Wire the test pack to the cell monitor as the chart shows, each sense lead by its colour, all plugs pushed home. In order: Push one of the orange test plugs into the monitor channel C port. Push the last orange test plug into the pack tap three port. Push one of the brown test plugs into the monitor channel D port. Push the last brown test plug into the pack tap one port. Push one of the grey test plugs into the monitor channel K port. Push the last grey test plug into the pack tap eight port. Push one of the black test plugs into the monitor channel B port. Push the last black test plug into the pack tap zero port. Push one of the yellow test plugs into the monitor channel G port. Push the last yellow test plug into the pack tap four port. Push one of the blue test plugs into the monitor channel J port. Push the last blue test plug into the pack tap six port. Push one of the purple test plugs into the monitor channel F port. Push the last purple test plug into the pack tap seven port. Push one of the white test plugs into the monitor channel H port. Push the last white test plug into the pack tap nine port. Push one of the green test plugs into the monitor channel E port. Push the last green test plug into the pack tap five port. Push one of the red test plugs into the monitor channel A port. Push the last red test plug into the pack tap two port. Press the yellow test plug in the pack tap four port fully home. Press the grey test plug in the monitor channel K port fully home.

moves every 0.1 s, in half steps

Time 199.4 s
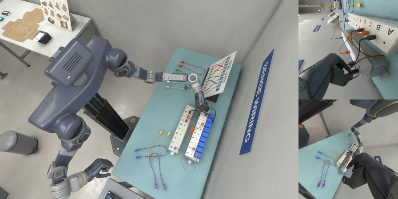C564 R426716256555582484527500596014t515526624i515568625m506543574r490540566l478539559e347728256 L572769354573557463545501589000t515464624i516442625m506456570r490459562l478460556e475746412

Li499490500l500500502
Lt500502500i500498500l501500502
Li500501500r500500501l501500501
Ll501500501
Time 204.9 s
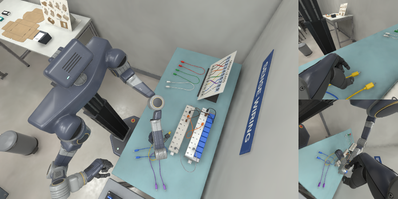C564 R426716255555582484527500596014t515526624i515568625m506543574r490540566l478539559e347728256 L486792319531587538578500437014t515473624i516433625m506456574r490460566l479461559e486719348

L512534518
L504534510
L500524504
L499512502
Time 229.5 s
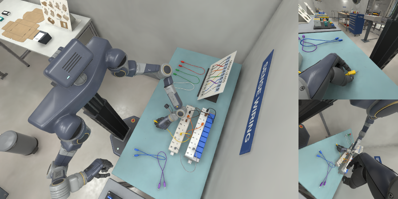C564 R426716255555582484527500596014t515526624i515568625m506543574r490540566l478539559e347728256 L481799344446576535555501584003t516467625i516441627m507457574r490460566l479460559e500722406

Lt500491497i502512496r500500499
Lt500483494i503520492m500500497r500500497l500500498
Lt501474490i505528488
Li505527488m500500497r500500497l501500497
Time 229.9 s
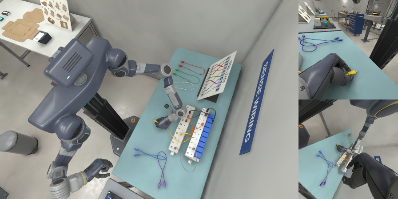C564 R426716255555582484527500596014t515526624i515568625m506543574r490540566l478539559e347728256 L481799344446576535555500584001t516466625i516444626m507457571r490460563l478460557e500722406

Lm500500497r500500497
Lm500500497l501499498
Lm500500497r500500497l500500498
hold
L498500504501500498500m500500497r500499497l500500498
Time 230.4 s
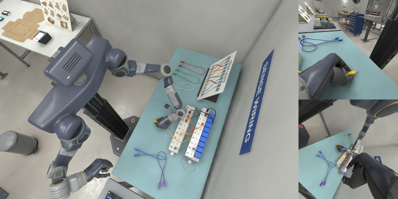C564 R426716255555582484527500596014t515526624i515568625m506543574r490540566l478539559e347728256 L481799344446576535555500584000t516466625i516444626m507457567r490460559l479460554e500722406

L498480504500500496500
L502452505496500494500m500500497r500499498l500499498
L516426509493500486500t502481493i504520492m500499498r500499498l500499498
L533414514489498478500t501487496i502514495m500499498
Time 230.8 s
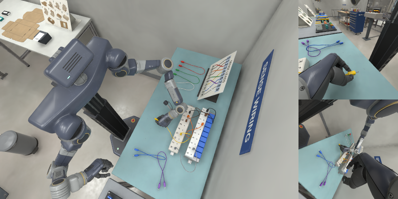C564 R426716255555582484527500596014t515526624i515568625m506543574r490540566l478539559e347728256 L484788345453582532555499584001t516466625i516444626m507456564r490458557l478459551e502716412

L551416517486498477500m500499499r499499499l500499499e503446555
L564422518486498477500r499499499e498454547
L570428520486498477500t501484495i503517494
L573432521488498478500t501486496i502515495
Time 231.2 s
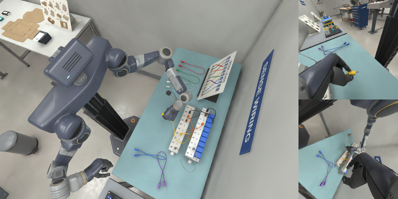C564 R426716256555582484527500596014t515526624i515568625m506543574r490540566l478539559e347728256 L497773348466591523553498585002t516466625i516444627m507455563r490457556l478458551e502705424

L574434520488498478500r500499500
L574436520488500478500
L573436521488500476500
L573436521486498475500
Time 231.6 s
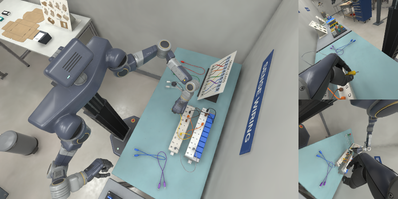C564 R426716256555582484527500596014t515526624i515568625m506543574r490540566l478539559e347728256 L517758352485598512552497586002t516466625i516444627m507455563r490457556l478458551e501695430

L573436521486498477500
L573436521488498478500
L576436520488498478500
L575438518486498475500
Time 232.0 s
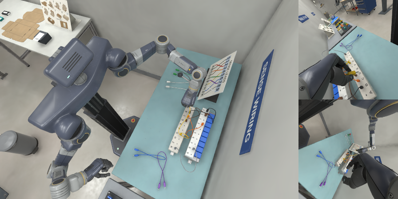C564 R426716256555582484527500596014t515526624i515568625m506543574r490540566l478539559e347728256 L532746355500600503550498587002t515466625i516444627m507455563r490457556l478458551e500689433

L576442516485498472500
L575452511485498472500
L564482496484498470500
L551514476483498467500
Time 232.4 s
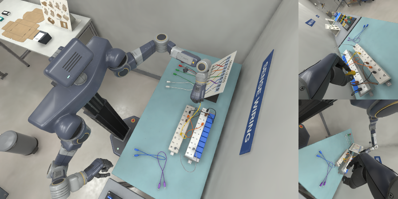C564 R426716256555582484527500596014t515526624i515568625m506543574r490540566l478539559e347728256 L551737355524597490548497588002t515466625i516444627m507455563r490457556l478458551e499687434

L531548456482498469500t503484495i503517494
L514568441482498469500t503482494i504520493
L500566426482498469500t503479493i504522491
L494552415482498469500t503477492i502524490
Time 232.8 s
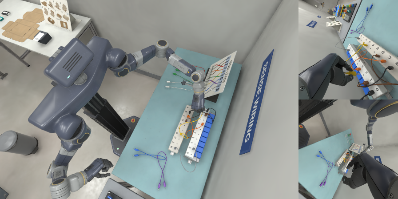C564 R426716256555582484527500596014t515526624i515568625m506543574r490540566l478539559e347728256 L555750341545587478546498589001t514466625i519445627m507455563r490457556l478458551e498698433

L489534407482498469500t505475491i500526488
L486524408483496467500t507474490
L489542426482498469500e492560477
L496564453482498471500e480578481
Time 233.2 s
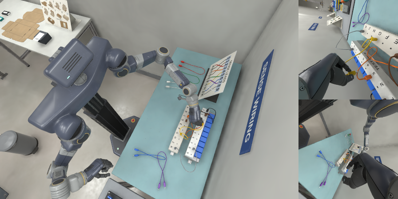C564 R426716255555582484527500596014t515526624i515568625m506543574r490540566l478539559e347728256 L554758323563571469544499590002t517466625i516445627m507455563r490457556l478458551e498708428

L499566476489498480500e476568484
L500550494495500491500e482546486
L500528500t501477491i504522490
Lt501484495i503515494
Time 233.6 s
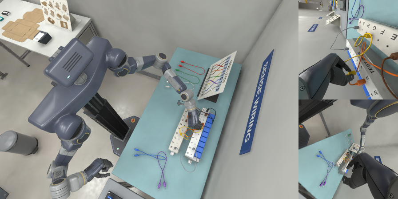C564 R426716256555582484527500596014t515526624i515568625m506543574r490540566l478539559e347728256 L555767321568565467544500590002t518466625i517444627m507455563r490457556l478458551e494719426

Lt500486496i502513496
Li501514495
Li502515495
hold
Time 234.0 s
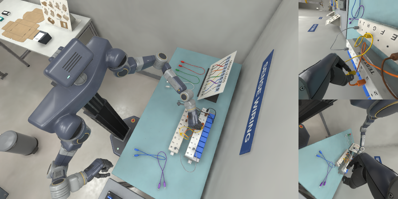C564 R426716255555582484527500596014t515526624i515568625m506543574r490540566l478539559e347728256 L555767321568566467544500590002t517467625i516444627m507455563r490457556l478458551e494719426

hold
hold
L498502499499500497500
L499506497500500496500
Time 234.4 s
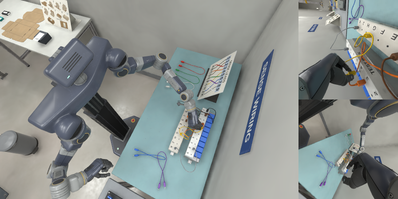C564 R426716256555582484527500596014t515526624i515568625m506543574r490540566l478539559e347728256 L555767321568565467544500590002t517467625i517444627m507455563r490457556l478458551e494719426

L498508499
L497508501
L499510502
L501508503
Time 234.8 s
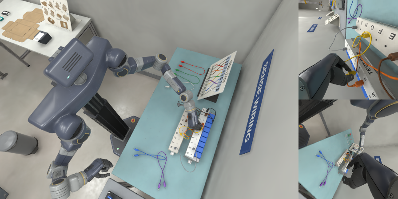C564 R426716256555582484527500596014t515526624i515568625m506543574r490540566l478539559e347728256 L555769321569564467544499590002t516466625i517444627m507455563r490457556l478458551e494720425

Lt502485495i502515494
Lt502482494i502518493
Lt502480493i503520492
Lt503478492i504522491
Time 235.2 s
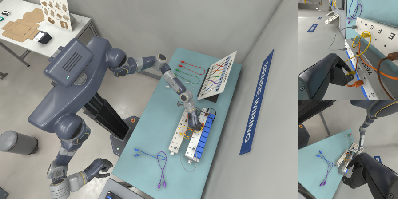C564 R426716256555582484527500596014t515526624i515568625m506543574r490540566l478539559e347728256 L555769321569564467544499590002t516466625i516444626m507455563r490457556l478458551e494721425

L499504502t504472489i506528488
L500512506t505461481i508538478
L502522512t506460479i509540476
L505534513
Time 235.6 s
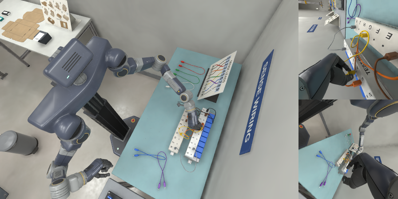C564 R425716255555582484527500596014t515526624i515568625m506543574r490540566l478539559e347728256 L555771321569563466544500590000t516464625i516443627m507455563r490457556l478458551e493722425

L505538513
L505536513t504462480i509542475
hold
hold
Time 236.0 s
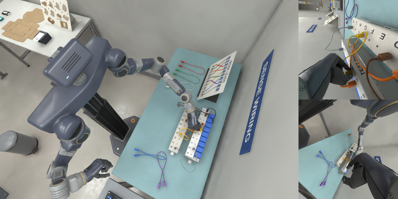C564 R425716255555582484527500596014t515526624i515568625m506543574r490540566l478539559e347728256 L555775322569564466544500590000t515461623i515440627m507455563r490457556l478458551e491726424

Li510546474
hold
hold
L501504503t504469484i509543477m500500501r500500501l500500501
L498500499500500500500t502484493i505526489m500502503r500500503
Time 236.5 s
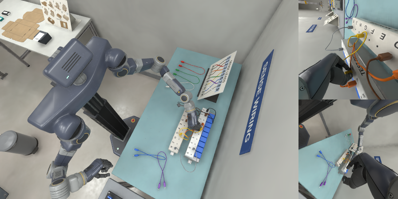C564 R425716255555582484527500596014t515526624i515568625m506543574r490540566l478539559e347728256 L555774322569564466544500590000t515460623i515440627m507455563r490457556l478458551e491725424

L498500499t500503499i501503497m500500506r500504506l501502504
Lt499509501i499495499m500501506r500503508l501503507
Lt499508500i499494498l501502506
L497498503t500508501m499500502r500499503
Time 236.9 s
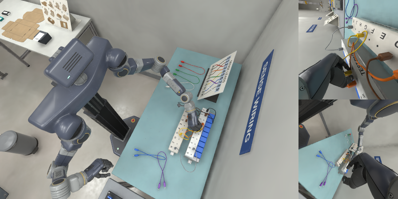C564 R426716255555582484527500596014t515526624i515568625m506543574r490540566l478539559e347728256 L556775322569564466544500590007t515469624i515437625m507457570r490460565l479461558e491725424

L495498502t500504500i500496499m499500502r500500502l500500502
L497494503t500506501i500494500m500500502
L490480504t500506501i500494500m500500502
L479464509499500502500i500498501m500500502
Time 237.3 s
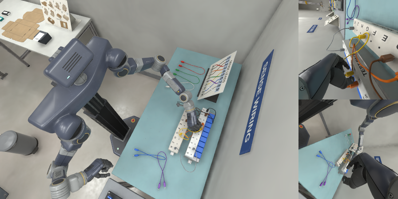C564 R426716255555582484527500596014t515526624i515568625m506543574r490540566l478539559e347728256 L554772322569564466544500590016t515474625i515431625m506457573r490460566l478461560e491724425

L458448509499502508500t499504500m500500502
L440440504499502519500t499500500i500502501
L429448495499504530500t500498500
L425466489499506534500
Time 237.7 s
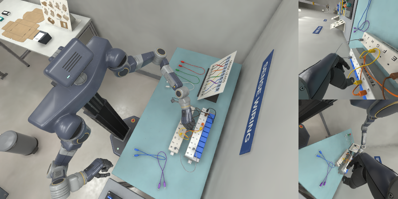C564 R426716256555582484527500596014t515526624i515568625m506543574r490540566l478539559e347728256 L540761322557574464545508589016t515475625i515432626m506457574r490460566l478461560e493715432

L420482480498504536500
L416492474500504537500
L412502468505504536500
L408512467507504535500
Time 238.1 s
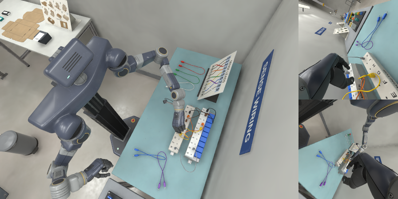C564 R426716256555582484527500596014t515526624i515568625m506543574r490540566l478539559e347728256 L523761317536586464544518588015t515474625i515432626m506457574r490460566l478461560e496711430

L407518464506504533500
L407522462506502533500
L410524461509502532500e520510456
L412528462509502530500
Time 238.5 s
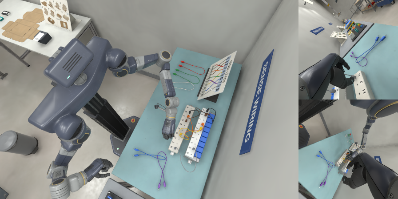C564 R426716255555582484527500596014t515526624i515568625m506543574r490540566l478539559e347728256 L500767308511595470540523588015t515474625i515432626m506457574r490460566l478461560e500710423

L412532462512502529500
L412532462512502529500
L415534461515502528500
L414536462516502528500
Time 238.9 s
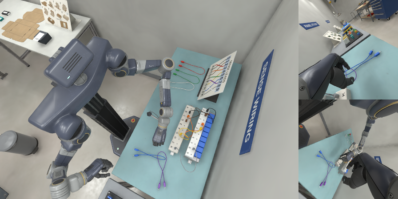C564 R426716255555582484527500596014t515526624i515568625m506543574r490540566l478539559e347728256 L480774300489598481537521590015t515474625i515432626m506457574r490460566l478461560e504713409

L416538463518500529500
L418540462519500527500
L423540466521500528500
L432538472524500527500
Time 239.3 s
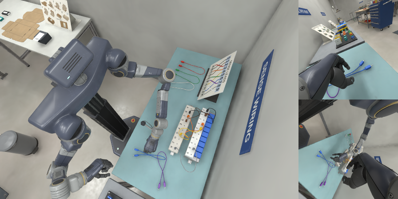C564 R426716255555582484527500596014t515526624i515568625m506543574r490540566l478539559e347728256 L462783292468595497533514593015t515474625i515432626m506457574r490460566l478461560e504717393

L444536477526498526500
L455536484525498523500
L471528490521500517500
L486518498516500513500
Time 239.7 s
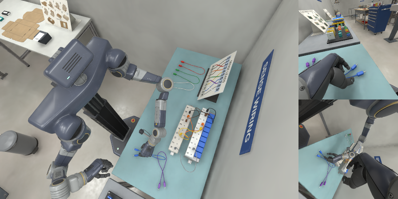C564 R426716255555582484527500596014t515526624i515568625m506543574r490540566l478539559e347728256 L453790290455588513531503595015t515474625i515432626m506457574r490460566l478461560e501722380

L495508502
hold
hold
hold
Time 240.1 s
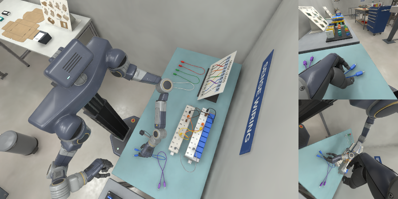C564 R426716255555582484527500596014t515526624i515568625m506543574r490540566l478539559e347728256 L453791290452587515531500595015t515474625i515432626m506457574r490460566l478461560e500722378

L487500505
L474504511
L466512514e493512506
L466520514e490516504
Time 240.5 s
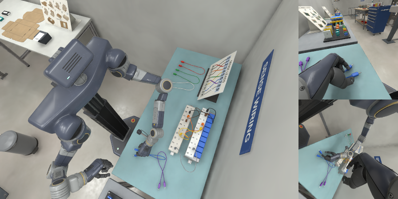C564 R426716255555582484527500596014t515526624i515568625m506543574r490540566l478539559e347728256 L448792291453587515531500595015t515474625i515432626m506457574r490460566l478461560e499723379

L476530512e487518501
L488536508500500500500e486520498
L496530505e488518497
L499518502e492512499
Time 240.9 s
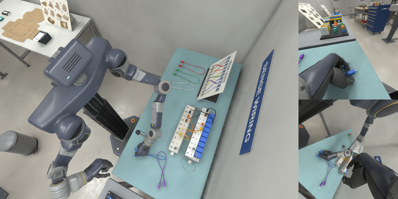C564 R426716255555582484527500596014t515526624i515568625m506543574r490540566l478539559e347728256 L445799293452586515531500595015t516474625i515432626m506457574r490460566l478461560e497727379

L499506502e496504498
Le498502499
Lt499494500i500506500
hold
Lt499494499i500507499
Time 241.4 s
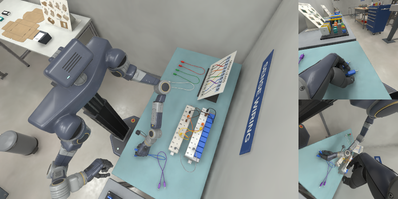C564 R426716255555582484527500596014t515526624i515568625m506543574r490540566l478539559e347728256 L445799292452587515531500595011t517471625i516435626m506457574r490460566l478461560e496728379

Lt498494499i500508499
Li500507500
Li500505500
Lt499500500
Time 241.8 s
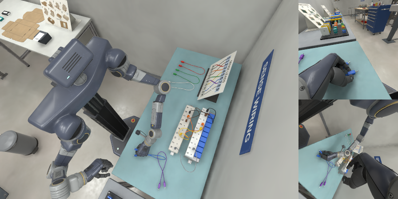C564 R426716255555582484527500596014t515526624i515568625m506543574r490540566l478539559e347728256 L445799292452586515531500595003t516467624i516441626m506457574r490460566l478461560e496728379

Lt500493498i501510497m500500499r500500499l501500499
Lt501484495i503518493m500500497r500500497l501500497
Lt502478491i504522489
Li504521490m500500497r500500497l501500497
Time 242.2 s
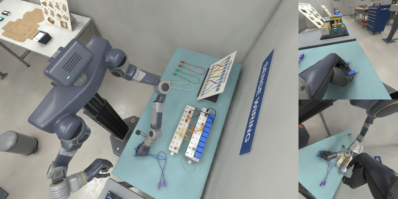C564 R426716255555582484527500596014t515526624i515568625m506543574r490540566l478539559e347728256 L445799293452587515531500595000t517465624i518444625m506457571r490460564l479461557e496728379

Lt501478491i503522490m500500497r500500497
Lt501479492m500500497r500500497l501499498
Lm500500497r500500497l500500498
hold
L498490504m500500497r500499497l500500498
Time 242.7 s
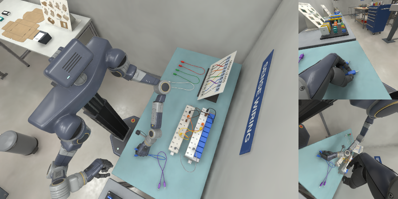C564 R426716255555582484527500596014t515526624i515568625m506543574r490540566l478539559e347728256 L445799293452587516531500595000t517465624i518443625m506456567r490460560l479461554e496728379

L498466504
L502436501496500498500t502482494i502519492m500500497r500499498l500499498
L506412500492502494500t502488497i501513496r500499498
L512398498490502492500t502491498i500511497m500499498l500499499e533444514
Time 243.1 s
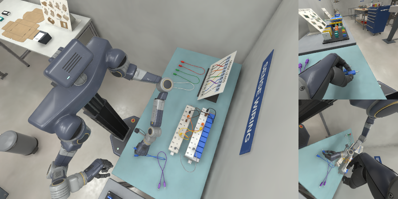C564 R426716255555582484527500596014t515526624i515568625m506543574r490540566l478539559e347728256 L446787292454588513532502595001t516465624i518443626m507456564r490459557l479460552e502720380

L514394497488502493500i500511496r500499499l500499499e530444512
L515396495488504493500t502487496i501513495m500499499r499498499e526442511
L518396494488502493500t501489497i501510496l500499500e522444509
L518398494489502491500e520444510
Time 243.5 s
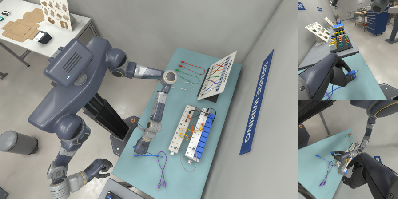C564 R426716255555582484527500596014t515526624i515568625m506543574r490540566l478539559e347728256 L450764290460591506533509594002t517466624i516443626m507455563r490457556l478459551e508707383

L518398494489502491500
L518398492489502491500
L518398492489502491500
L519398495489502491500
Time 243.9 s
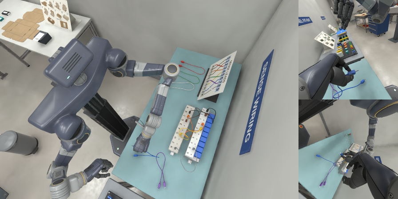C564 R426716255555582484527500596014t515526624i515568625m506543574r490540566l478539559e347728256 L454742288467594498535514592002t517466624i516443626m507455563r490457556l478458551e511694384

L519398495489500489500
L518398494489500489500
L518398494489502489500e500456500
L518398494489502489500
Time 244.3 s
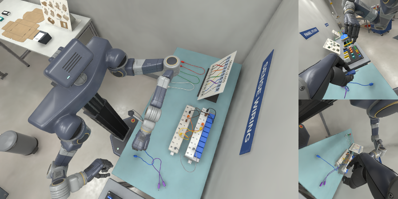C564 R426716255555582484527500596014t515526624i515568625m506543574r490540566l478539559e347728256 L459720286475596490537519591002t517466624i516443626m507455563r490457556l478458551e512682386

L518398494489500489500
L519398495487500488500
L519398495487500488500
L516398502488500487500
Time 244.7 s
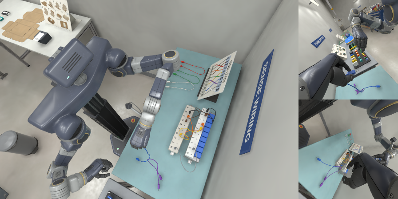C564 R426716255555582484527500596014t515526624i515568625m506543574r490540566l478539559e347728257 L464698284483597482539524589002t517466624i516443626m507455563r490457556l478458551e511671386

L514400512489502485500
L511416537487502484500e493470532
L502444570483500482500e496488568
L497472570486500486500t501488496i502512496
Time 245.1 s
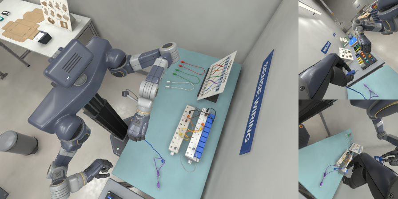C564 R426716255555582485527500596014t515526624i515568625m506543574r490540566l478539559e347728256 L466680290495596472543528586002t517466624i516443626m507455563r490457556l478458551e509664395

L497490540t501486495i502514495
Lt501484494i503516494
Lt501487496i503514495
L499500497t501490497i502511496
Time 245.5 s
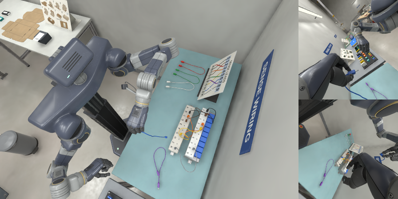C564 R426716256555582484527500596014t515526624i515568625m506543574r490540566l478539559e347728256 L466679295498595469544529585001t517465624i517443626m507455563r490457556l478458551e509664399

hold
Lt500490497
L499498508
hold
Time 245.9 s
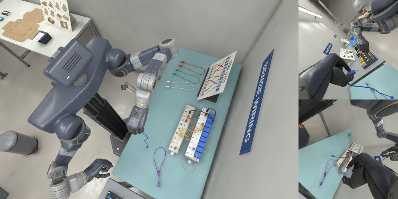C564 R426716255555582484527500596014t515526624i515568625m506543574r490540566l478539559e347728256 L466679295498595469544529585002t517466624i516443626m507455563r490457556l478458551e509664399

L498498504
hold
hold
hold
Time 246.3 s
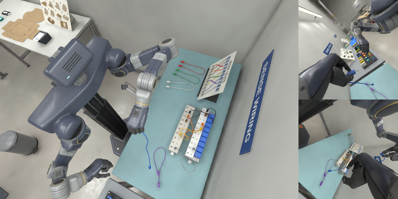C564 R426716255555582484527500596014t515526624i515568625m506543574r490540566l478539559e347728256 L466679295497595469544529585002t517466624i516443626m507455563r490457556l478458551e509664399

hold
hold
hold
hold
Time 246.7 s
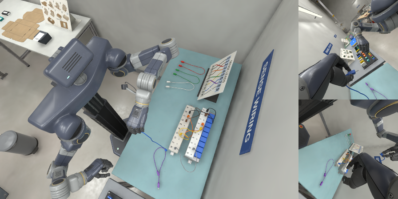C564 R426716255555582484527500596014t515526624i515568625m506543574r490540566l478539559e347728256 L466679295497595469544529585002t517466624i516443626m507455563r490457556l478458551e509664399

hold
hold
hold
hold
